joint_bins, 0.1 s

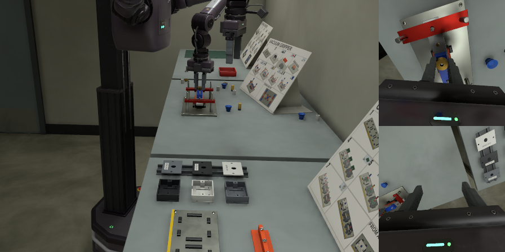R joints 147 45 -145 94 -79 35 130, 494 -350 1155, 0 0 -100, -10 -100 0, 79. L joints 106 14 -118 129 -62 -2 104, 286 39 937, 0 0 -100, 99 -10 0, 22. Torso joints 784. Base. Camera 699 -1585 1390, -25 90 -36, 96 28 2

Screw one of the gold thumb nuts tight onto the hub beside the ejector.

128 128 128 128 128 128 128 183 133 125 124 129 133 129 88 1 128 128 128 128
